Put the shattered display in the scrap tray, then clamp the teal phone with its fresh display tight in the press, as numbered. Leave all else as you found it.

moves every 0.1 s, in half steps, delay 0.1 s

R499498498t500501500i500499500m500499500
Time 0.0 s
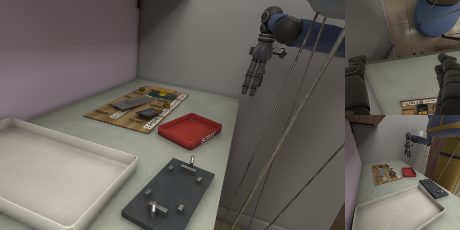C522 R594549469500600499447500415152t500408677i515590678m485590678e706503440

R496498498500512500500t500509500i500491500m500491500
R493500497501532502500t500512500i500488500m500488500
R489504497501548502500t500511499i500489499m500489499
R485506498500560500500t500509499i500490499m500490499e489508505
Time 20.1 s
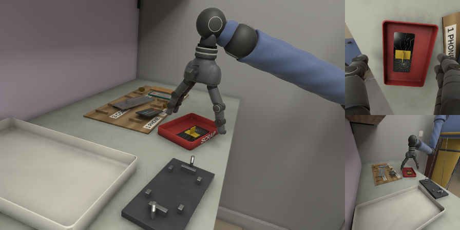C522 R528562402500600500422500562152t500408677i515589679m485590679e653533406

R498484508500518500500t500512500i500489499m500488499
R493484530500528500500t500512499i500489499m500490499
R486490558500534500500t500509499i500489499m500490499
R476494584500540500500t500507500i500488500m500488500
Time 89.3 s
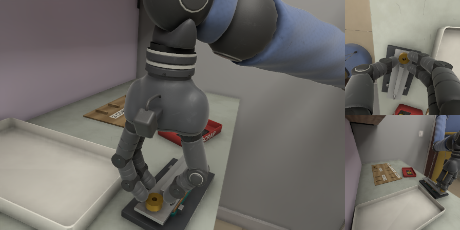C522 R505557316501600500403501524017t500480677i515520678m485520678e619511374

R501496502500410500500t500505500i500495500m500495500
R501496502500410500500t500505500i500495500m500495500
R501496502500410500500t500505500i500495500m500495500
R501498502499410498500t500505500i500495500m500495500e486482481
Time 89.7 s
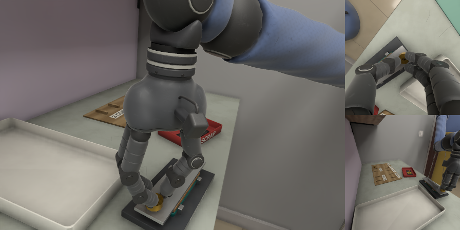C522 R505557317500600501410501457005t500486677i515514678m485514678e620510372

R500498500499410498500t500505500i500495500m500495500
R499496498500412500500t500501500i500499500m500499500e487488494
R500498500500414500500t500505498i500496498m500495498e489496502
R500498500500416500500t500510495i500492496m500492496
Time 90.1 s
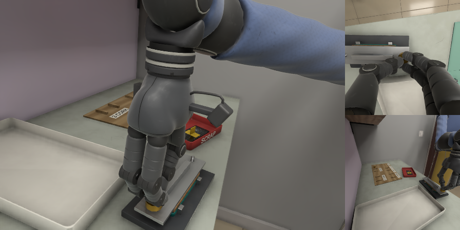C522 R504557317500600500457501410000t500491677i515509678m485509678e619508369

R499496498500424500500t500514493i500489495m500489495e488492500
R499496498500438500500t500511495i500491497m500491497
R500498500500462500500t500504498i500496499m500497499
Rt500499501i500500501m500501501
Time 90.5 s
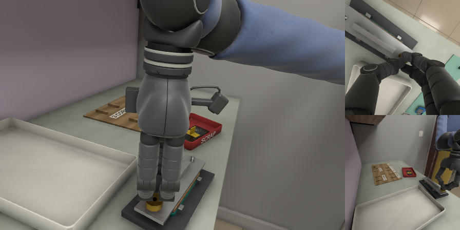C522 R504557317501600500512500401000t500495675i515506677m485506676e618508369

hold
hold
R502502496m500499500
R502510496
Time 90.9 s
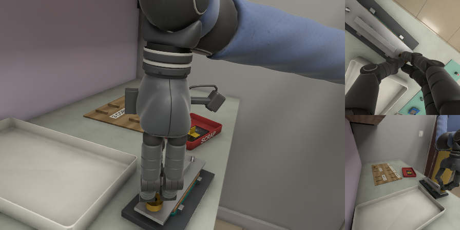C522 R504557317501600500518500402000t500493676i515506678m485507678e618507368

R501514497
R502514499500504500500
R502514499500524500500t500505498i500496498m500496498
R504514500500550500500t500511495i500492496m500492496
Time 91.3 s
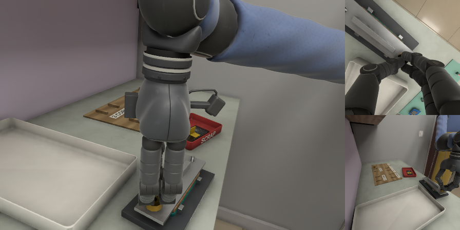C522 R504559317500600500514500401000t500493676i515506678m485507678e617507369

R504514500500576500500t500512494i500491496m500491496
R507514496500592500500i500491496m500491496
R509514495500600500500t500511495
R509512495500602500500
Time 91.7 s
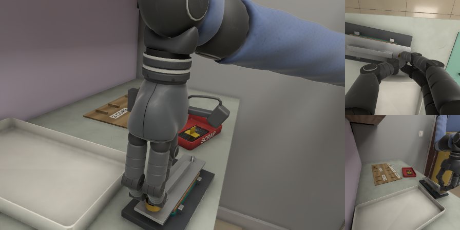C522 R504559317501600501458501409000t500495675i515505676m485505676e618509371

R508512493500602500500
R508512493500602500500
R506512491501602502500
R506512491499602503500
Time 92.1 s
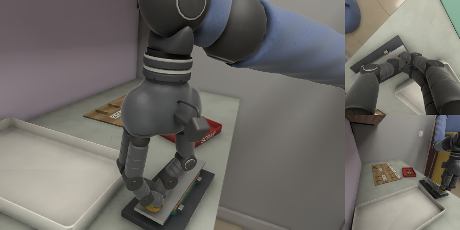C522 R504559317501600501407501464000t500495674i515505676m485505676e619510374

R505512492499600503500
R505512492500602500500
R504512491500602500500
R504512491500602500500
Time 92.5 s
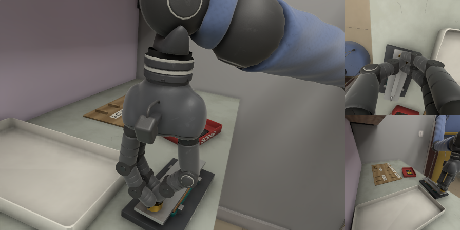C522 R504559316501600500407501537000t500496674i515505676m485505676e617510375

R502512492500602500500
R502512492501602502500
R501512495501602502500
R501512495500602500500
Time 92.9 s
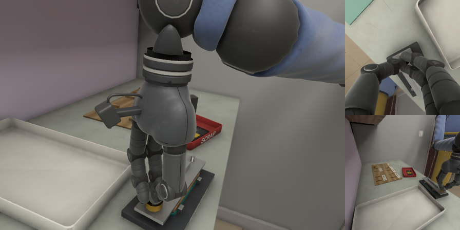C522 R504559316500600500458500591000t500496674i515505676m485506676e614507375

R501512495500600500500
R501512495500600500500e475468473
R501512495500602500500e474466469
R502512496502602499500e479468469
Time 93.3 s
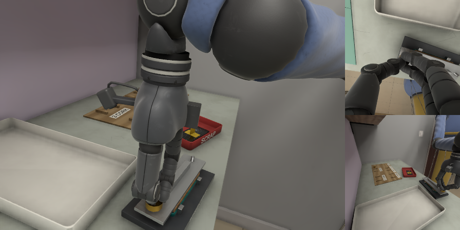C522 R503559316500600500531500595000t500496674i515506676m485506676e609502373

R502512499502598499500e480470467
R503512498500592500500e485472467
R503512498500588500500e492482472
R504512500500590500500t500507497i500493498m500492498e504494479
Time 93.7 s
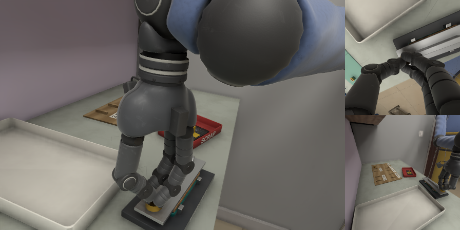C522 R503559316500600500585500553000t500497674i515505676m485506676e603496370

R506512499500590500500t500503499i500496499m500495499e509500483
R505512497500588500500t500500501i500498500m500498500e507498481
R505512497500586500500e503490475
R506512499500576500500t500501500e505494478
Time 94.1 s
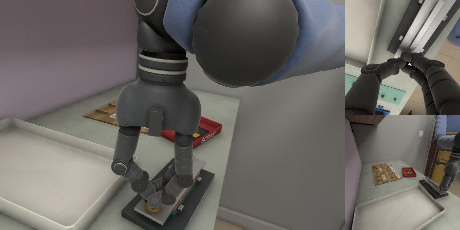C522 R502559317500600500600500490000t500496675i515505677m485507677e602494369

R506514499500562500500e512504486
R508514498500536500500e513508487
Re514506485
hold
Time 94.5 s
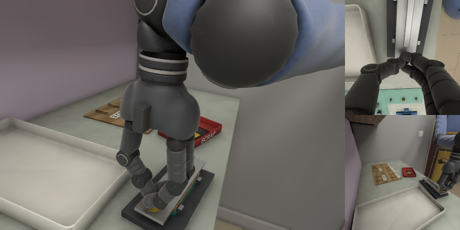C522 R502559317500600501590500455000t500495675i515505677m485507677e601494369

hold
R505502497
R505492497499496498500e505508509
R505490497499476498500e513518513
R506488499500452500500t500502499
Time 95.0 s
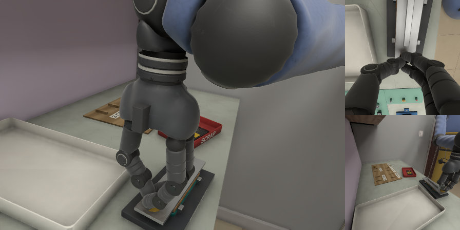C522 R502559316501600501590500457000t500495675i515506677m485507677e601495371

R506488499498426501500m500497499
R505492497498408501500t500503499i500497499
R504496495498402501500t500504499i500496499m500496499
R503498493500400500500t500504498i500496498
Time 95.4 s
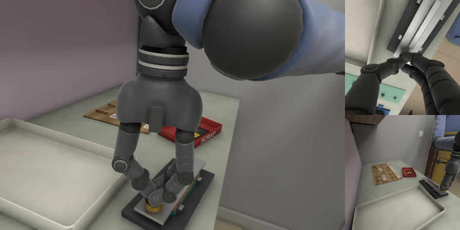C522 R503558316501600501600499506000t500495675i515506677m485506677e605500374

R504500495500402500500t500503499i500497499
R504498495498402501500t500499500i500499500m500499500
R505498497498402501500m500500501
R506496499498400501500t500499500i500499500m500499500
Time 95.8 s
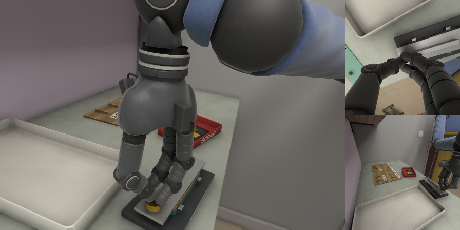C522 R503558315501600501569499573000t500495676i515506678m485506678e610504375

R506498499500400500500m500500499
R505498497500402500500m500500499
R505498497498408501500
R506498499497412499500m500499500
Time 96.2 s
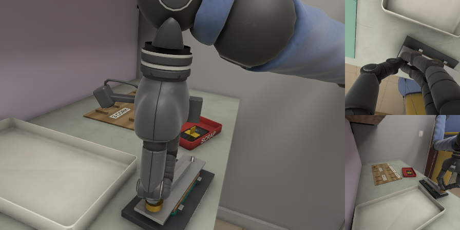C522 R504558315501600501500499600000t500493676i515506678m485506677e615508376

R507498500500410500500
R505496501500406500500
R504498502500402500500
R503498501500402500500
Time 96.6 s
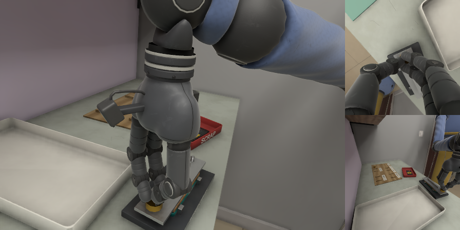C522 R505557315501600501436500577000t500493676i515506678m485506678e618510375

R504500502499402498500
R504498502499400498500
R503498501500402500500
R503496501500400500500
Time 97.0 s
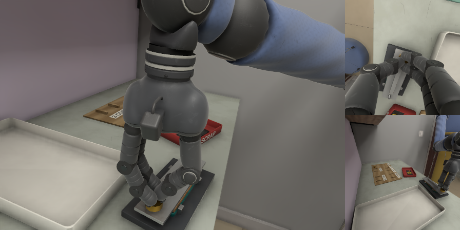C522 R505558316501600501401501513000t500493676i515506678m485506678e620511373

R501496502499400498500
R499498503499402498500
R499498503500406500500
R500498500500414500500
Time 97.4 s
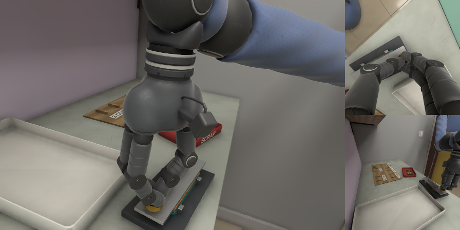C522 R505558317501600500419501442000t500493676i515506678m485506678e619509370

R502498499500418500500
R500496500500418500500e487488498
R498496501500418500500e488492503
R499496498500416500500e488492503
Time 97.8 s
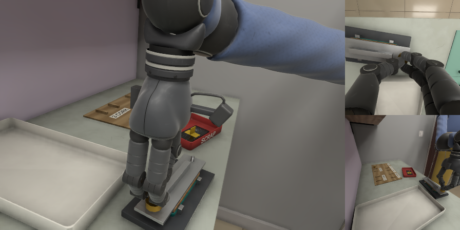C522 R504558317500600500470500405000t500493676i515506678m485506678e618507368

R499498498502414499500e487490501
R499496498502414499500e486490499
R499498498500414500500e488492500
R501498497500418500500
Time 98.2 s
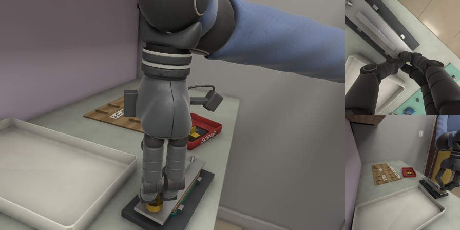C522 R503558317501600501533500406000t500493676i515506678m485506678e617506368

R501496497500428500500e488490500
R502496496500446500500
R502498496500472500500
hold
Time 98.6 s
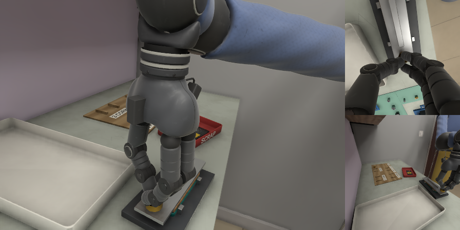C522 R503558317501600500576500435000t500493676i515506678m485506678e616505367

hold
hold
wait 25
R503498501
R503504501
